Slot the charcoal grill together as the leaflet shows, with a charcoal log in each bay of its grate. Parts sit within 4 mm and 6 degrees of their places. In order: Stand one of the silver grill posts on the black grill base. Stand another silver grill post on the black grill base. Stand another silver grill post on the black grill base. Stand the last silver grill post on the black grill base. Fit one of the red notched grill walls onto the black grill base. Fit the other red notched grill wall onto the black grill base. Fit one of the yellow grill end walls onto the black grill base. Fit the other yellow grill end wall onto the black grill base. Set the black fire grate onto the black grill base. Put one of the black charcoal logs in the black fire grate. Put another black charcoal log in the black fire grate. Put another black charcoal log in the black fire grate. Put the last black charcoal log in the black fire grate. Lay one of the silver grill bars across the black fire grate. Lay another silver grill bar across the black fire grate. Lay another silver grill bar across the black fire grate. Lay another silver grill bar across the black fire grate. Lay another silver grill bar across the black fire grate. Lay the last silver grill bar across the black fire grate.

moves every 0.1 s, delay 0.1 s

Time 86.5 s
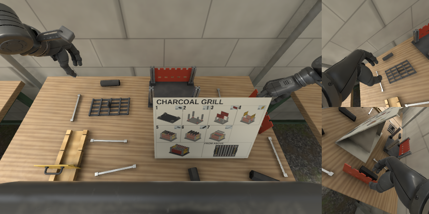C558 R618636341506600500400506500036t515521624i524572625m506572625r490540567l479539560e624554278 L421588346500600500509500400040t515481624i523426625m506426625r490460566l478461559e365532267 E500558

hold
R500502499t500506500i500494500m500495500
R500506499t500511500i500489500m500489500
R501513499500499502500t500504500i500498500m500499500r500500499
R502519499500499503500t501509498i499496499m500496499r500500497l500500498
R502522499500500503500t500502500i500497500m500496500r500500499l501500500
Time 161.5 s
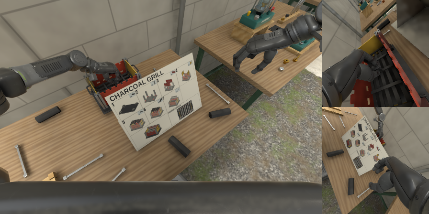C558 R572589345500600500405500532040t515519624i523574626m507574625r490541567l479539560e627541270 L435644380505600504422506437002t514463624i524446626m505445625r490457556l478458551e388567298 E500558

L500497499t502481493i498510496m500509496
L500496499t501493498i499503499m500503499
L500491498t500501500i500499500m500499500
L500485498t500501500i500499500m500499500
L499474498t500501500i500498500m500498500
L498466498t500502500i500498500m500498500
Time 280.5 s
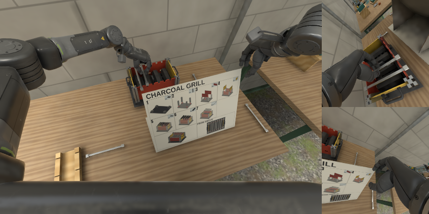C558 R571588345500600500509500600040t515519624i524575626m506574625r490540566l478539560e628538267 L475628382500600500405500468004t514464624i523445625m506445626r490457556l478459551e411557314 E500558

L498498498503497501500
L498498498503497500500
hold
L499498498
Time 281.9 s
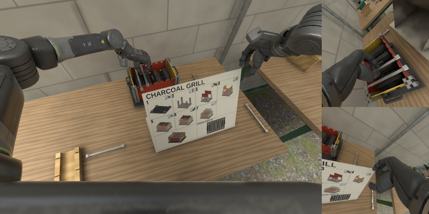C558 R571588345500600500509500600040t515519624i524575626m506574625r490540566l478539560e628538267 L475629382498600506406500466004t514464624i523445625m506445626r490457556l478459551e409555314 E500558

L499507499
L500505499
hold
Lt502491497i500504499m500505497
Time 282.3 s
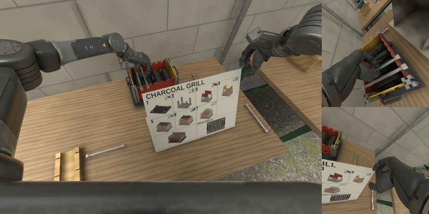C558 R571588345500600500509500600040t515519624i524575626m506574625r490540566l478539560e628538267 L475632382497600506406500466004t514464624i523445625m506445626r490457556l478459551e410558314 E500558

L499499499
hold
hold
L499497499t500495499i499502499m499502499
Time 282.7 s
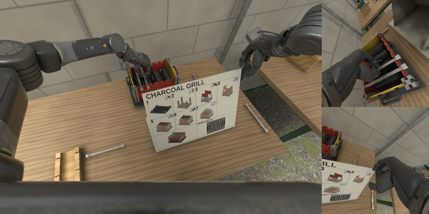C558 R571588345500600500509500600040t515519624i524575626m506574625r490540566l478539560e628538267 L475633382498600506406500466004t515464624i524445625m507445625r490457556l478459551e410558314 E500558

Lt499500500i499500500m499500500
L499496499t500501500i500499500m500499500
L499495499500501500500t500501500i500498500m501498500
L498489497t500502500i500497500m501498500
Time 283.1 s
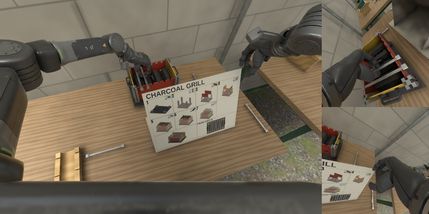C558 R571588345500600500509500600040t515519624i524575626m506574625r490540566l478539560e628538267 L475632382498600506406500466006t514465624i524444625m506444625r490457556l478459551e410558314 E500558

L497483494500503500500t500503500i500496500m500496500
L493479486500506500500t500508500i500491500m500491500r500501502l500501504
L489479478500510500500t501509500i500489500m499489500r500502506l500501503
L484485469499515500500r500502504l500502506
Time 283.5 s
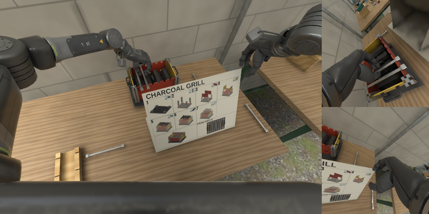C558 R571588345500600500509500600040t515519624i524575626m506574625r490540566l478539560e628538267 L474627380498600506405500470014t514469624i524440625m507439625r490457556l478459552e407554313 E500558

L481491463499518500500r500502506
L479496459499520500500t500501500r500501505l501501504
L479498458499521499500
L479500457498521500500l501500502
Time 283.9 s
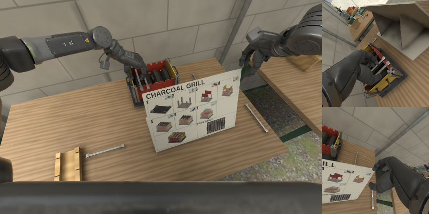C558 R571588345500600500509500600040t515519624i524575626m506574625r490540566l478539560e628538267 L467622366499600506400499492030t515476624i524431625m506431625r490460563l478461558e396552307 E500558

L479503457498521500500r500500501
L480506458498521500500e481501484
L479510458498521500500
L479512458499521500500
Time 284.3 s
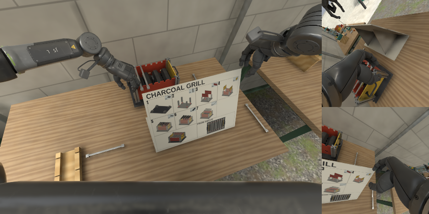C558 R571588345500600500509500600040t515519624i524575626m506574625r490540566l478539560e628538267 L459624350501600505402500521030t515476624i524431625m506431625r490460566l479461560e387554301 E500558

L480512459499521500500
L480511459499521501500
L480512459498521501500
L481514459498521501500
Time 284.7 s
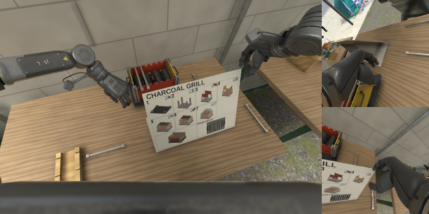C558 R571589346500600500509500600040t515519624i524575626m506574625r490540566l478539560e628538267 L452629334502600504412500548030t515476624i524431625m506431625r490460566l479461560e381556295 E500558

L481515460499521501500
L481518461499521501500
L482520462499521501500
L483522464499521501500
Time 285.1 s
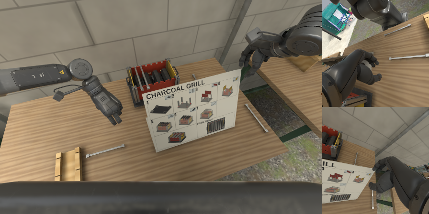C558 R571588346500600500509500600040t515519624i524575626m506574625r490540566l478539560e628538267 L444635318501600502430500571030t515476624i524431625m506431625r490460566l479461560e377557290 E500558

L483523464499520501500
L483524465499520501500e497506495
L484524466499520500500e498506496
L486524471500517500500e500507498
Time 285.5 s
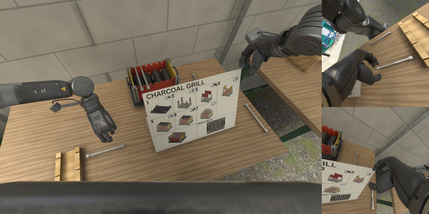C558 R571588346500600500509500600040t515519624i524575626m506574625r490540566l478539560e628538267 L437644304500600500452500588030t515476624i524431625m506431625r490460566l479461560e375560287 E500558

L489523477500513501500
L493520485500508501500
L497516492500504500500
L499510497
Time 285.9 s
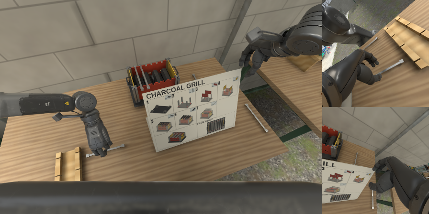C558 R571588346500600500509500600040t515519624i524575626m506574625r490540566l478539560e628538268 L433653295500600500470500595030t515476624i524431625m506431625r490460566l479461560e375563286 E500558

L499505499
hold
hold
hold
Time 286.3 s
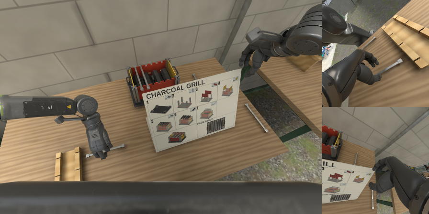C558 R571588346500600500509500600040t515519624i524575626m506574625r490540566l478539560e628538267 L432656294500600500471500596030t515476624i524431625m506431625r490460566l479461560e376564287 E500558

hold
L500499500
L501500501
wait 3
L499500499t500497500i500503500m500503500
L499503499t500495500i500505500m500505500
L500509499500501500500t500495500i500505500m500505500
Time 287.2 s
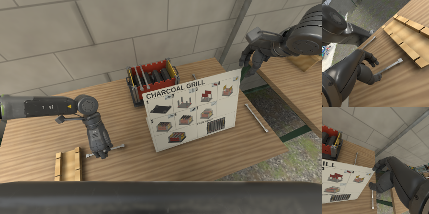C558 R571588346500600500509500600040t515519624i524575626m506574625r490540566l478539560e628538267 L433657295500600500471500596029t515475624i524431625m506431625r490460566l479461560e376565287 E500558

L500514499t500495500i500505500m500505500
L500517500t500496500i500505500m500505500
L500517500t500496500i500505500m500505500
L500513499t500496500i500505500m500505500
